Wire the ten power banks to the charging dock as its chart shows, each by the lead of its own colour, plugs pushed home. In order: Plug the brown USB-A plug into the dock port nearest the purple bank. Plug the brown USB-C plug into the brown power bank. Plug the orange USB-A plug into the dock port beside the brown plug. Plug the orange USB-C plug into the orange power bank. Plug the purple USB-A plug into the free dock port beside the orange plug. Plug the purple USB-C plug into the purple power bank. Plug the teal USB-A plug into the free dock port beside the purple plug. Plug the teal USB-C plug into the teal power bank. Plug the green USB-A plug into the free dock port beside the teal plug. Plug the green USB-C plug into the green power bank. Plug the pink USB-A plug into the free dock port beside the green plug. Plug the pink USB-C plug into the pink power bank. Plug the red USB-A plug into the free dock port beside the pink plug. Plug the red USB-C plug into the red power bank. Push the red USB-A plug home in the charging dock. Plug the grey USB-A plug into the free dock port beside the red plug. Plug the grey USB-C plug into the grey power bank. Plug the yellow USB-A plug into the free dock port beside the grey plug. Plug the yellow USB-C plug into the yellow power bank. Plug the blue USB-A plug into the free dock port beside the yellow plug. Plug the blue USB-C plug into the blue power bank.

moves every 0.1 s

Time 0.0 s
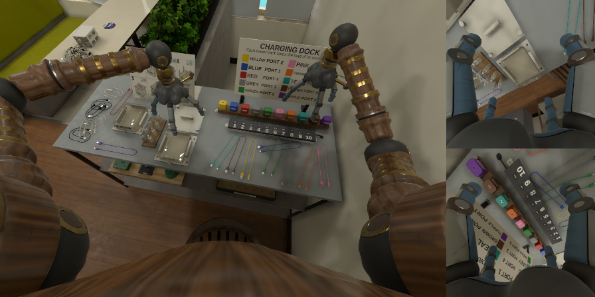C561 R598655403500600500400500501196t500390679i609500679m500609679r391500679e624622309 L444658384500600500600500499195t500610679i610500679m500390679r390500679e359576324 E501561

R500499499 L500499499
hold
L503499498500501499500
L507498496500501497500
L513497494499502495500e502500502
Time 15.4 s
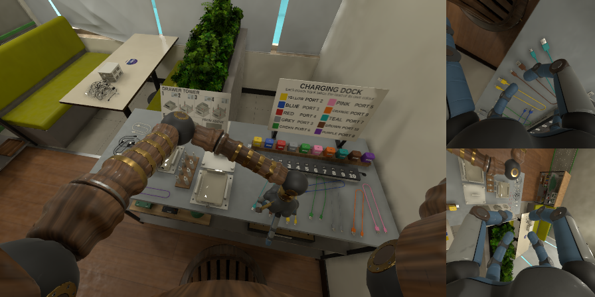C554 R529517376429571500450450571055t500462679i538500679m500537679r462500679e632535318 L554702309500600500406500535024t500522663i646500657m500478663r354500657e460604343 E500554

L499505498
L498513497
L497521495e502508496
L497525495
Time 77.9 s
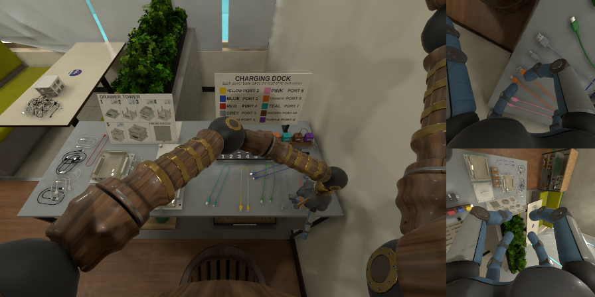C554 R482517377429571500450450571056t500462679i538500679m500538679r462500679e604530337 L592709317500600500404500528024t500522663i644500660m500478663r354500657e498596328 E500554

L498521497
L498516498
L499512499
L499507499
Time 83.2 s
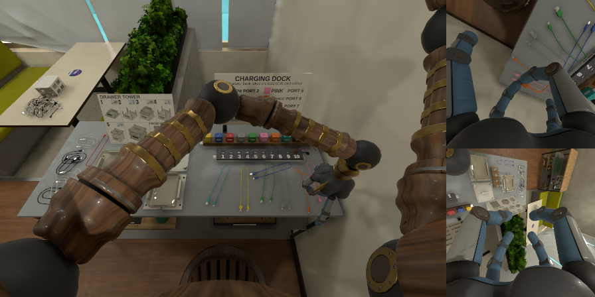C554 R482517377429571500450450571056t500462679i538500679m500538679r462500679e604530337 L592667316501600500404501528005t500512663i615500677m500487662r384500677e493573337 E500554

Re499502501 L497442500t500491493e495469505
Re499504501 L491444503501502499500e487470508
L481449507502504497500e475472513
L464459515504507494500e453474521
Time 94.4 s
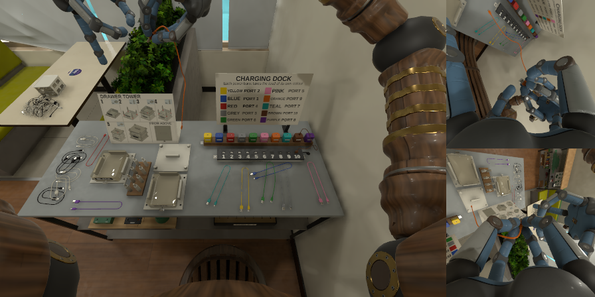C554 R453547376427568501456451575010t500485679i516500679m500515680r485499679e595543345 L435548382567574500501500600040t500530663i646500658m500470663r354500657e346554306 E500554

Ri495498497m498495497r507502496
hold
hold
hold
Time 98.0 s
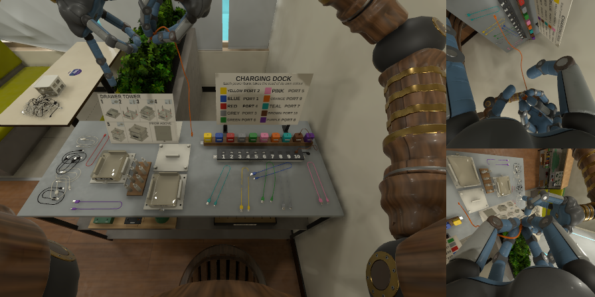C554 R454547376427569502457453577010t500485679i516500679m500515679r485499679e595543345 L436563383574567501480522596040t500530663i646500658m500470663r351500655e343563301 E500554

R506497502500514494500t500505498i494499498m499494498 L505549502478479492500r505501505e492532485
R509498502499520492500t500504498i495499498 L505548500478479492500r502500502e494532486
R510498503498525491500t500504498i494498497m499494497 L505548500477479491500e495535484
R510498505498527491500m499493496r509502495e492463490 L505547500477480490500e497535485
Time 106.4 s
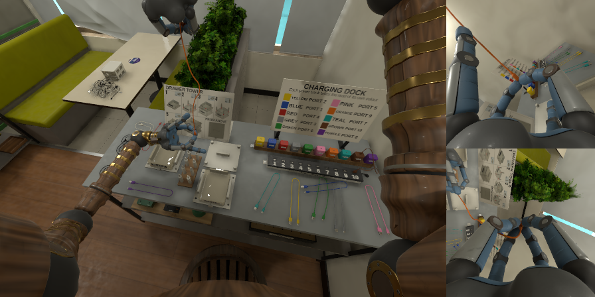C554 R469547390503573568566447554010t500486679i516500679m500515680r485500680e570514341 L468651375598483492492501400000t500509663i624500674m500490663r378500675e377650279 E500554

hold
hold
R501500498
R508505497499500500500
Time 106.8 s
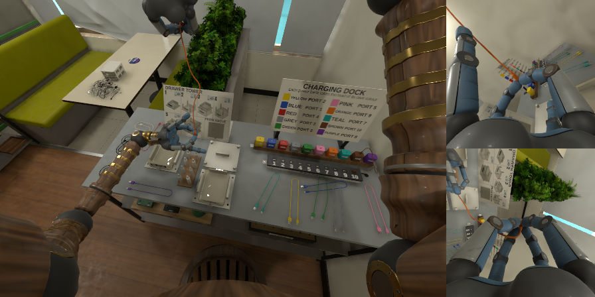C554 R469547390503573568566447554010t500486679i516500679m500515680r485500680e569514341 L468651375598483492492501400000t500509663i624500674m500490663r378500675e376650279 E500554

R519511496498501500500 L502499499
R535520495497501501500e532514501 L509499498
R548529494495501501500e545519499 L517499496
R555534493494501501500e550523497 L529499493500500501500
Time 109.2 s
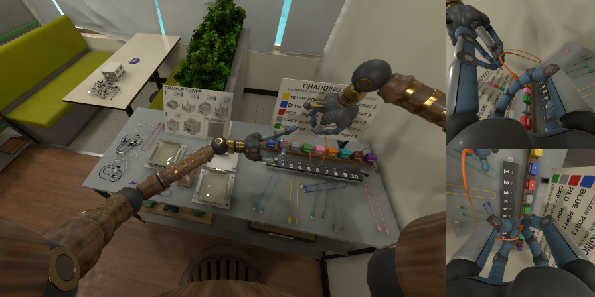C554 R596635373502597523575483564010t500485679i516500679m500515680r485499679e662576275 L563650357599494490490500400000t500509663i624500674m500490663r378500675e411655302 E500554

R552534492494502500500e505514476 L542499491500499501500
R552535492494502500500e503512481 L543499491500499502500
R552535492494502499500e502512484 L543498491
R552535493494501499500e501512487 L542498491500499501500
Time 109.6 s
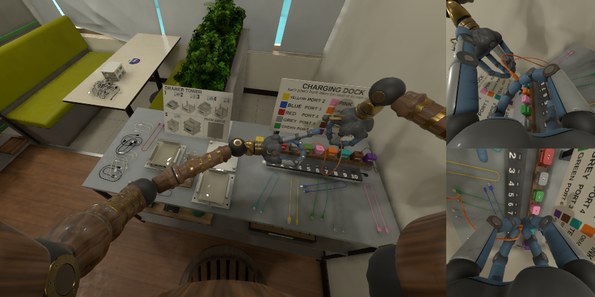C554 R622653369502599512577491563010t500485679i516500679m500515680r485499679e664582265 L584650353599496490490500400000t500509663i624500674m500490663r378500675e423652309 E500554

R552535493494501499500e500511491 L542499491500499502500
R552534492494502499500e499510495 L542499492
R552534492495502499500e498511499 L542498492501500501500
R550534493495502499500e497512502 L542498491501500501500
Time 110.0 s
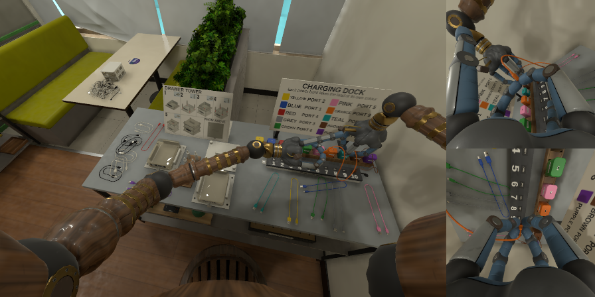C554 R646669366501600503578497562010t500485679i516500679m500515680r485499679e664586261 L603650350599498490490500401000t500509663i624500674m500490663r378500675e437648315 E500554

R545534493495502499500e496512507 L539498491500499502500
R533533495496501499500e495513509 L529499493
R520532497e495514509 L517498496
R507530498e495514508 L507498498
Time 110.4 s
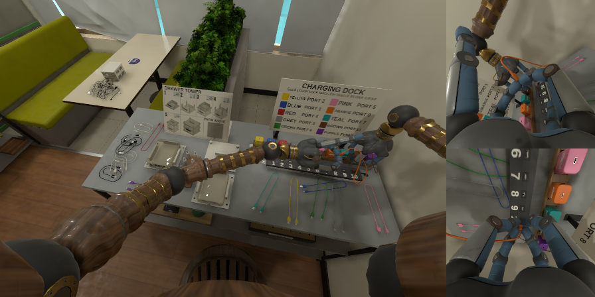C554 R661685363501600497579502561010t500485679i516500679m500515680r485499679e661592263 L617650347599500490490500401000t500509663i624500674m500490663r378500675e448645317 E500554

R500527499
R498520499i493499496m498493496
R498513500t500503499i495499498m498495498r507502497
R499505500
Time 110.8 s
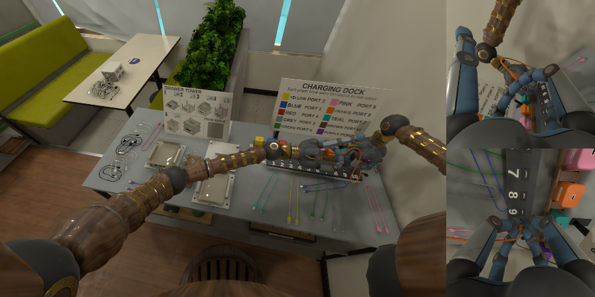C554 R662694363502600497579501561010t500485679i516500679m500515679r485499679e660597264 L617650347600500490490500400000t500509663i624500674m500490663r378500675e449645317 E500554

hold
Ri494499497m498495497r507502496
hold
hold
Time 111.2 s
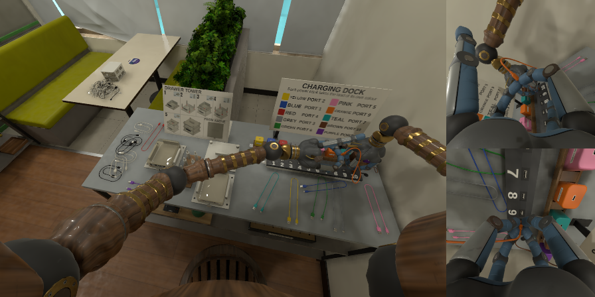C554 R662695364502600497579500561010t500485679i516500679m500515680r485499679e660597264 L617650347600500490490500400000t500509663i624500674m500490663r378500675e449645317 E500554

hold
hold
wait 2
R497499499 L497499499
R495498499 L495499499
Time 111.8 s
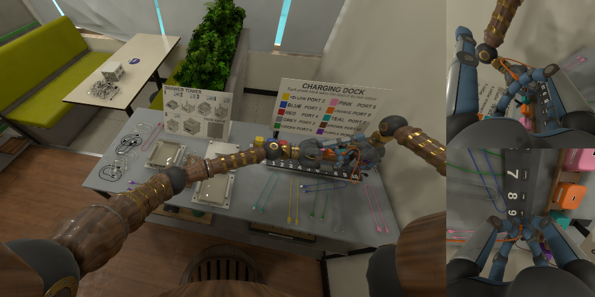C554 R661695364502600497579500561010t500485679i516500679m500515679r485499679e660597264 L617650347600500490490500400000t500509663i624500674m500490663r378500675e449645317 E500554

R495498500
hold
R499499499
hold
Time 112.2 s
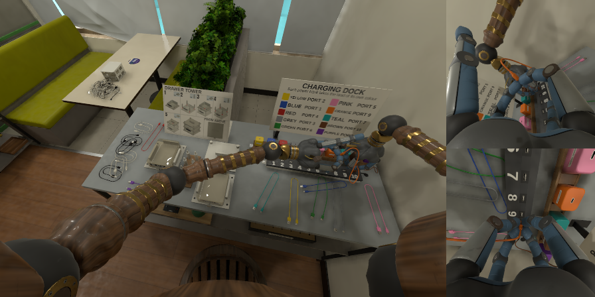C554 R661695364502600497579500561010t500485679i516500679m500515679r485499679e660597264 L617650347600500490490500400000t500509663i624500674m500490663r378500675e448645317 E500554

hold
R499504500500499503500t500507496i489498494m498490495r512502493
R500512501499498508500i488498493m498489494r513502493
R501515502498498510500t500507496
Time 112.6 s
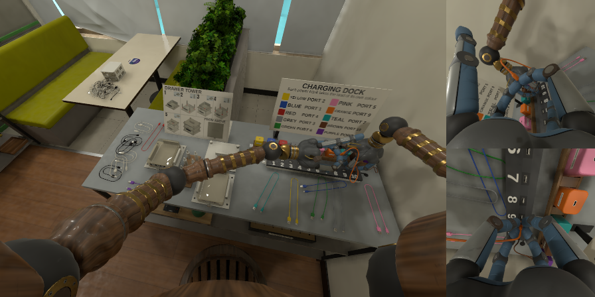C554 R661699365494600496578507562009t500486679i516500679m500515679r485499679e659600266 L617650347600500490490500400000t500509663i624500674m500490663r378500675e448645318 E500554

R501514502496499509500
R500510500497500506500
R500505500499500502500
R501502499
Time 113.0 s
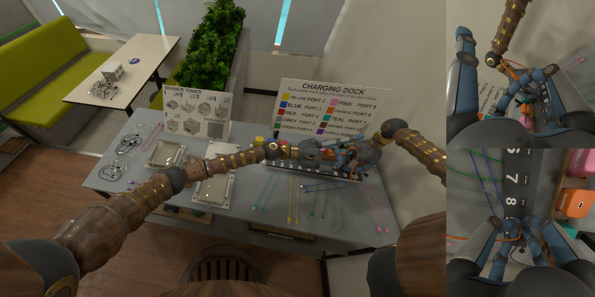C554 R661703365487599492577515562009t500486679i516500679m500515679r485499679e656603270 L617650347600500490490500400000t500509663i624500674m500490663r378500675e448645317 E500554

R500500500
R501499500501500499500
R501500500501500498500
R500500499503501496500e502497497
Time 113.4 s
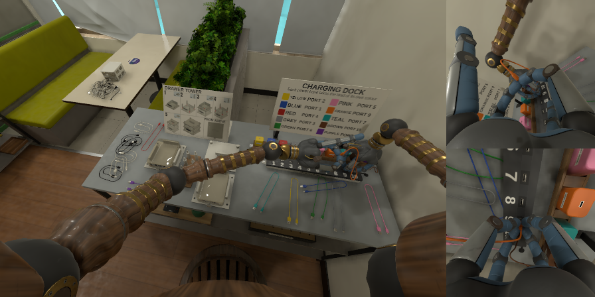C554 R662703365488599493577513563009t500486679i516500679m500515679r485499679e656603270 L617650347600500490490500400000t500509663i624500674m500490663r378500675e448645317 E500554

R497500498505501494500r513503493
R496500495505500494500t500507496i486498492m498488493r514503492
R496500495505500494500t500508496i485498492m498486493r516503491
R495501496504500495500t500509495i484498491m498485492r517503490
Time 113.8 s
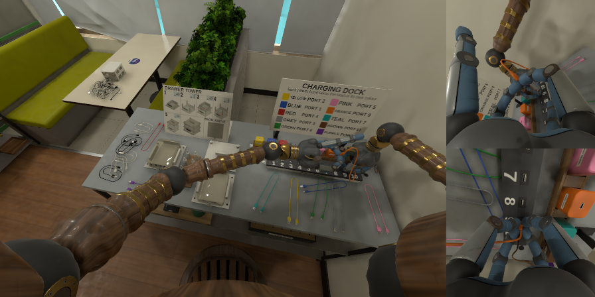C554 R661704364497600500578502563008t500487678i516500679m500514679r485499679e658602265 L617650347600500490490500400000t500509663i624500674m500490663r378500675e448645317 E500554

R495502497503500497500
R496502498503500498500
hold
R498501498
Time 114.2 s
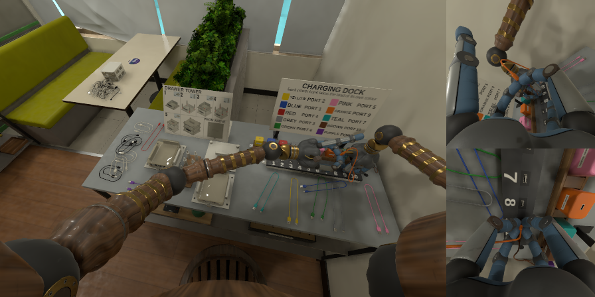C554 R661704364500600504578498563008t500487678i516501679m500514679r485499679e659603261 L617650348600500490490500400000t500509663i624500674m500490663r378500675e448645318 E500554

hold
Ri483497490r517504490
R498501499498500501500t500511494i480497488m498482489r520504488
R499501500497500501500r521504487
R499504500
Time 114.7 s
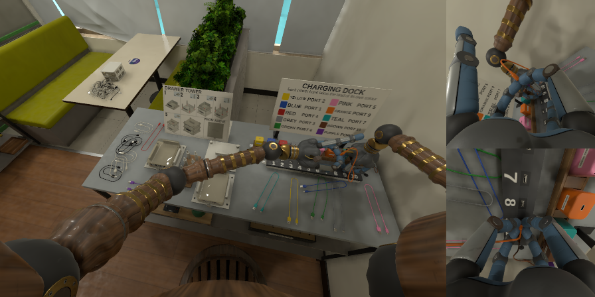C554 R661704364500600501578499563007t500487678i515501678m500514679r486499679e659603263 L617650348600500490490500400000t500509663i624500674m500490663r378500675e448645318 E500554

R499507499
R498508499
R498510498
R498510499
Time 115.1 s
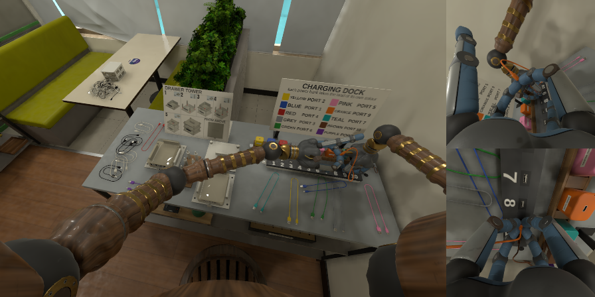C554 R661706365499600501578500563007t500487678i515501678m500514679r486499678e658604264 L617650348600500490490500400000t500509663i624500674m500490663r378500675e449645318 E500554

R499509499
Rt500512493i481499489m500481489r520501489
R498505499 L499499499
R498502499
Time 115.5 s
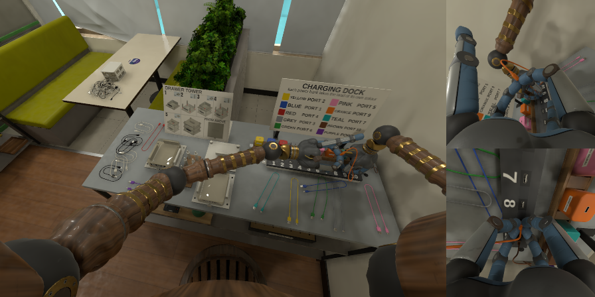C554 R661706365499600501578500563007t500487678i515501678m500513678r486498679e658604264 L617650348600500490490500400000t500509663i624500674m500490663r378500675e449645318 E500554

R498498499
R498496499
Ri482499489r519502489
Rt500508495i486499492m499486492r514502492
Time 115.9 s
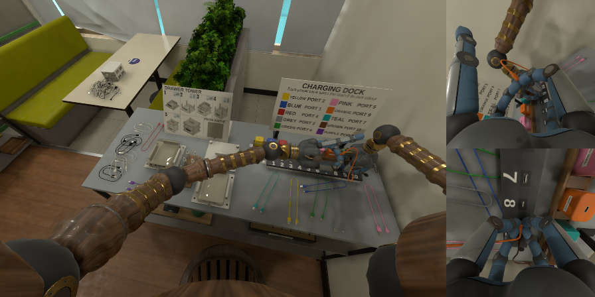C554 R660706364499600501578500563007t500487678i515501679m500513679r486498679e658604263 L617650347600500490490500400000t500509663i624500674m500490663r378500675e448645317 E500554

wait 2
Rt500510495i485499492m500484491r516502491
Rm500485491
Rt500504497i493499496m500493496r507501496
R499497499t500499500i500500499m500501500r499500500
Rt500499500i501500500r499500500
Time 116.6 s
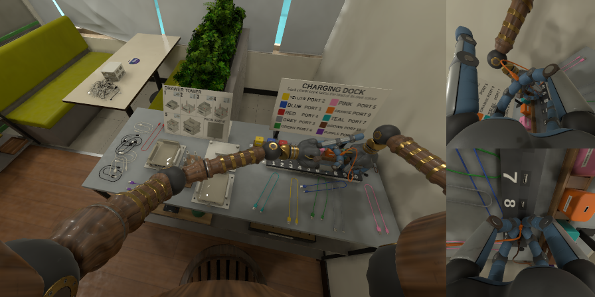C554 R660706364499600501578500563009t500486679i516501679m500514679r485498679e658604263 L616650347600500490490500400000t500509663i624500674m500490663r378500675e448645317 E500554

Rt500498500i502500500m500502500r498500500
Rt500498500i502500500
Rt500496499i504500499m500504499r497500499
Rt500491500i509499500m500510500r491501500
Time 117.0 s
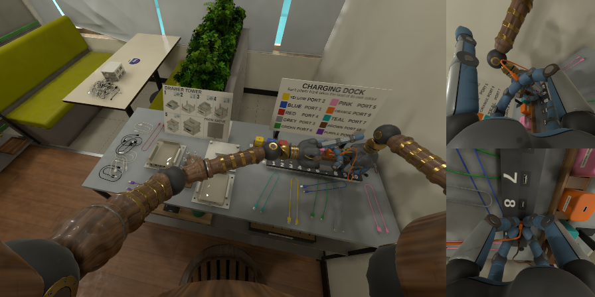C554 R661705364499600501578500563016t500482678i520501678m500517679r482498679e658604263 L617650347600500490490500400000t500509663i624500674m500490663r378500675e448645317 E500554

Rt500486500i514499500m500515500r486501500
Rt500483500i517499500m500518500r483502500
Rt500487500i513500500m500514500r486501500
hold
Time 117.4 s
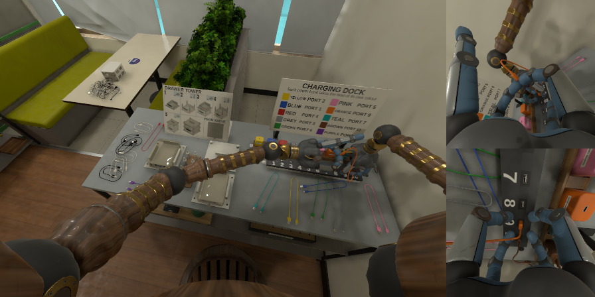C554 R661706364499600501578500563052t500464678i536500678m500535678r465500679e658604263 L617650347600500490490500400000t500509663i624500674m500490663r378500675e448645317 E500554

hold
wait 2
R499498499
R499496499
R499492499e501495505
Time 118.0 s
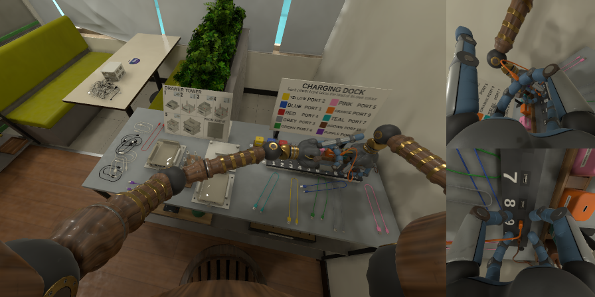C554 R661705364499600501578500563055t500463679i538500678m500538679r462500679e658604263 L617650347600500490490500400000t500509663i624500674m500490663r378500675e448645317 E500554

R499487499
R499477499
R499468498
R500458498e507479500
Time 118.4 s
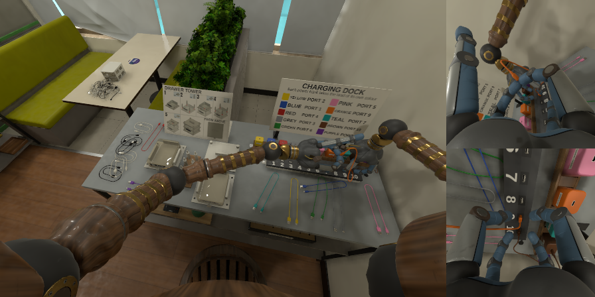C554 R660696364499600501578500563055t500463679i538500678m500538679r462500679e660599261 L617650347600500490490500400000t500509663i624500674m500490663r378500675e448645317 E500554

R501451499e508474501 L499499500
R502444499e508471501 L499500504
R503439498e507471501 L500502509
R505435499e506470502 L502504515
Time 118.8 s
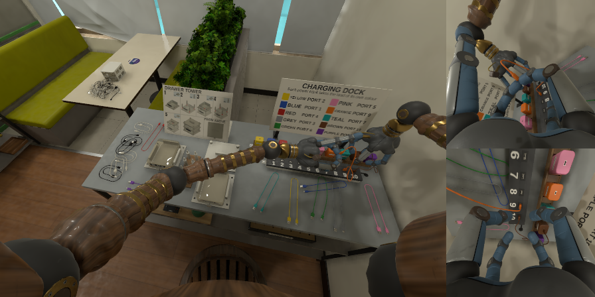C554 R662673364500600501578499563055t500463679i538500678m500538679r462500679e664586259 L617651350600500490490500400000t500509663i624500674m500490663r378500675e449645317 E500554

R505435499e505469503 L503505519
R505435499e504467504 L503505522
R504435498499500500500e503466504 L503506523
R497438497496499500500 L503506523
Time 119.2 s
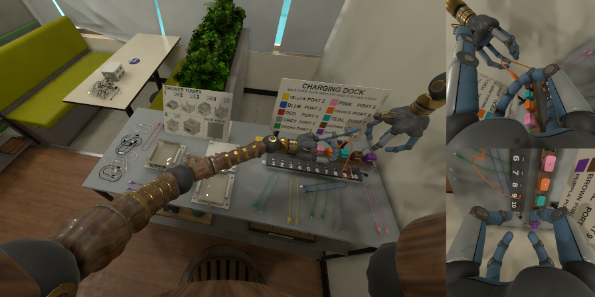C554 R664648364500600501578499563055t500463679i538500678m500538679r462500679e666571258 L618653358599500490490500401000t500509663i624500674m500490663r378500675e456643318 E500554

R486443496493498499500e498466518 L503505522
R469452498493496501500e496469522 L502503518
R452463499494493504500e495481522 L500502511
R442473502500491507500e497497515 L499501505e510493502
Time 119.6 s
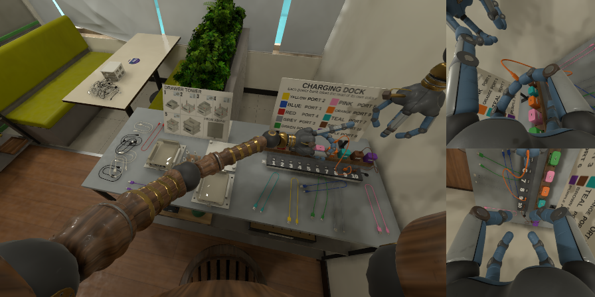C554 R655625363499600493575505566055t500463679i538500678m500538679r462500679e665558264 L620655367599500490490500401000t500509663i624500674m500490663r378500675e462640319 E500554

R439480506506490511500e499510507
R445493507508490513500e500519504
R454509506508492511500
R468524506506495508500
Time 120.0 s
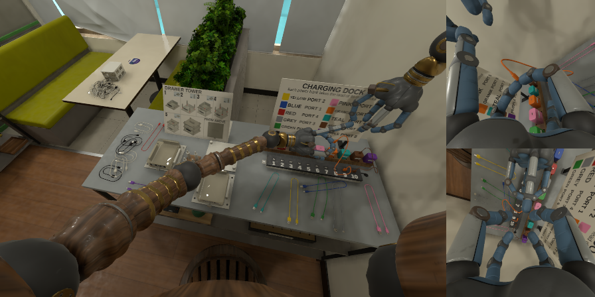C554 R631620366486599500563509577055t500463679i538500678m500538679r462500679e666565264 L620656368600500490490500400000t500509663i624500674m500490663r378500675e463640319 E500554

R480536504
R488534502501500502500e498523502
R493523500501500501500e499513500
R496511499e499508501
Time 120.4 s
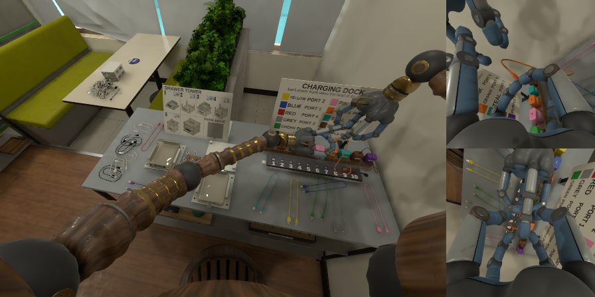C554 R623635368480598504561509579055t500463679i538501678m500538679r462500679e665574264 L620656368600500490490500400000t500509663i624500674m500490663r378500675e462640319 E500554

R497503498
L499498499
hold
hold
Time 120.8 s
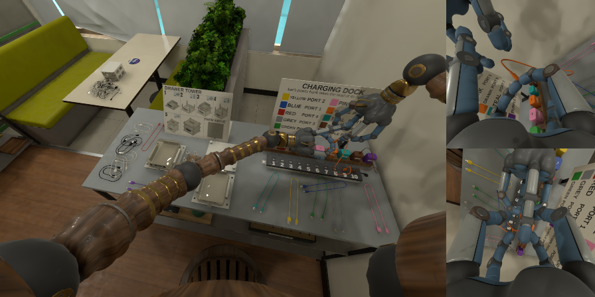C554 R623636368480598504560509579055t500463679i538501678m500538679r462500679e665575264 L620656368600500490490500400000t500509663i624500674m500490663r378500675e463640319 E500554

hold
hold
R498503499m500499500r501500500
R497508499t500504500i496499500m500495500r505500500
R496514499499500501500
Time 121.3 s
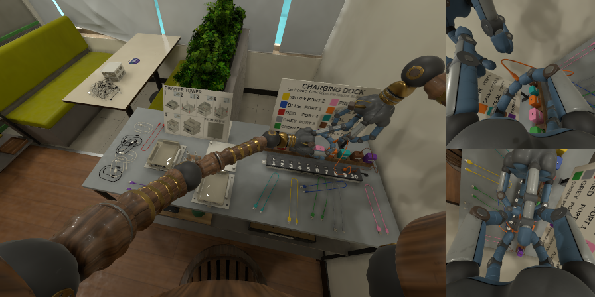C554 R622637368480598504560509579055t500463679i538500678m500537679r462500679e665576264 L620656368600500490490500400000t500509663i624500674m500490663r378500675e463640319 E500554

R496518500499500502500t500504500i496500500m500495500r505500500
R495520501t500504500i496500500m500495500r505500500
R496518500499500501500t500504500i496500500m500495500r505500500
R496514499499500501500t500504500i496500500m500495500r506500500
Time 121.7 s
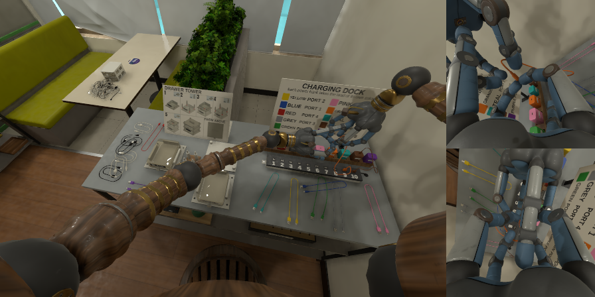C554 R621647368478597502560512579042t500469679i533500679m500530679r469500679e663582265 L620656368600500490490500400000t500509663i624500674m500490663r378500675e463640319 E500554

R496510499500500501500t500504500i496500500m500495500r506500500e498506504
R497505499t500504500i496500500m500495500r506500500e499502503
Rt500504500i496500500m500495500r506500499
Rt500504500i495500500m500495500r506500499
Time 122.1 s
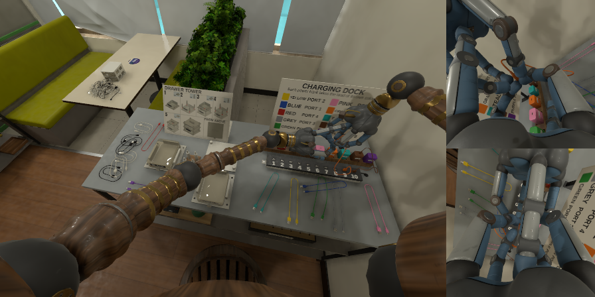C554 R620650368477597502560513579031t500474679i528500679m500525679r476500679e663583266 L620656368600500490490500400000t500509663i624500674m500490663r378500675e463640319 E500554

Rt500504500i495500500m500495500r506500500
Rt500504500i495500500m500495500
Rt500504500i495500500m500494500r505500500
Rt500504500i495500500m500494500r506500500
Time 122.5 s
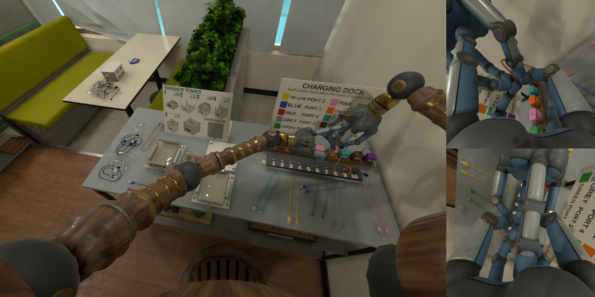C554 R620650369477597502560513579021t500479679i523500679m500519679r482500679e663583266 L620656368600500490490500400000t500509663i624500674m500490663r378500675e463640319 E500554

Rt500504500i495500500m500494500r506500500
Rt500504500i495500500m500494499r501500499
Rt500505500i495500500m500493499
Rt500505500i495500500m500493499 L499498498
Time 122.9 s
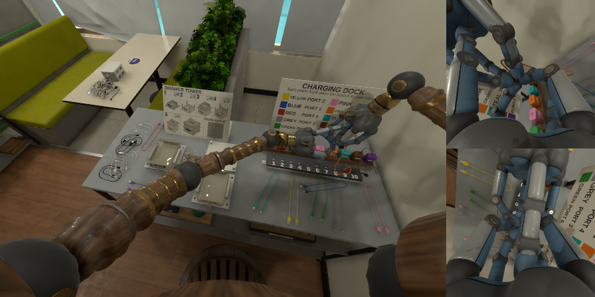C554 R620650368477597502560512579012t500483679i518500679m500514680r484500680e663583265 L620656368600500490490500400000t500509663i624500674m500490663r378500675e463640319 E500554

Rt500505500i494500500m500493499
Rt500500499i494500500m500499499
Rt500500499i494500499m500499498
Rt500504498i496500497m501492496r504500498 Lt500490492i504500498m500514489
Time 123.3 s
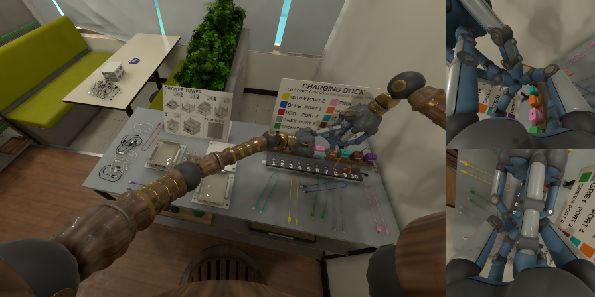C554 R620649369477597502560512579008t500485679i513500680m499513680r483500679e663583265 L620656368600500490490500400000t500509663i624500674m500490663r378500675e463640319 E500554

Rt500508497i492500495m501487494r509500496 Lt500497497i501500499m500505496
Rt500511495i487500491m501482490r514500492 Lt500501500i499500500m500499500
Rt500511494i485500490m501481489r515500491 Lt500502500i499500501
L499499499t500502500m500497500
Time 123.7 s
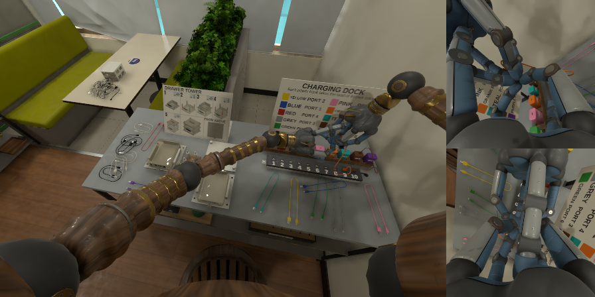C554 R620649369477597502560512579003t500488678i512500679m499511680r485499678e663583265 L620656368600500490490500400001t500510663i624500674m499490663r378500675e463640319 E500554

Rr514501492 Lt500503500m501497500
Rt500508496i488499493m501485492r512501494 Lt500506500i506500496m501493500r493500496
Rt500506497i491499495m502488493r509502495 Lt500513500i512500492m501487500r486500491
Lt500517500i511500493m501483500r486500491
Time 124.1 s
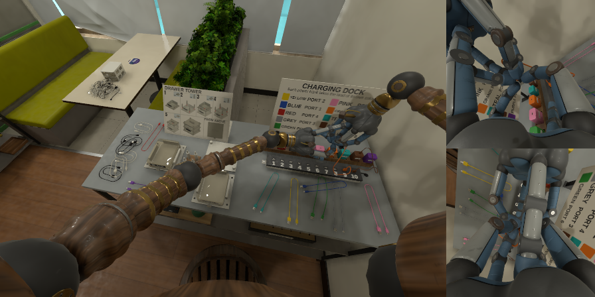C554 R620650368477597502560513579002t500489678i511501678m498510679r484497678e663583266 L620656368600500490490500400015t500517663i627500672m500483662r373500672e463640319 E500554

Li518500486r487500491
Rt500507496i489499494m502486492r511503494 L498497499i518500486m500492501r489500491
Rt500508495i488499493m502485491r513503493 Lt500501500i518500486r491500492
Rt500509495i486499492m502483490r514503492 L497497499i517500487r495500496
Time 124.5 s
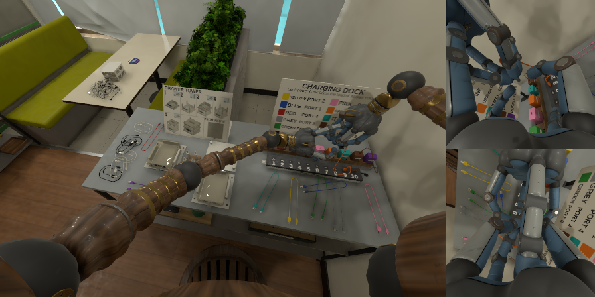C554 R620649369477597502560512579001t500489678i511502678m497510679r484497678e663583266 L621657368600501490490500400040t500530663i632500669m500470663r360500663e463639319 E500554

L494502499i518500485r497500497
Rm503483490 L489507500i519500483r495500496
L481510501i518500483r497500497
R500500498 L473510501i518500482
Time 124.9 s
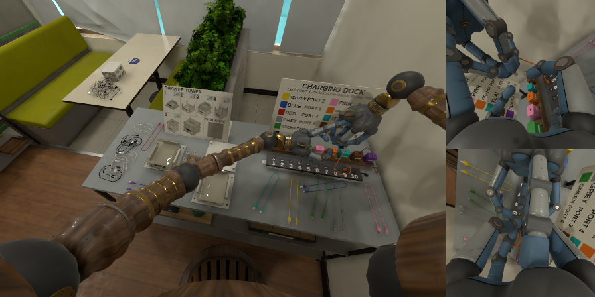C554 R620649369477597502560512579001t500489678i510502678m497510679r485497678e663583266 L616660369600501491491500400040t500529663i647500656m500470663r355500659e460642318 E500554

R501499498t500507496i489498494m503486492r512503494 L465510501
R504499499t500506497i491498495m503488493r510503495 L463509502i500501500e476509497
R511502500503499499500 L474512501i494500506
R519507503507499498500i491498495 L488515500i493500507
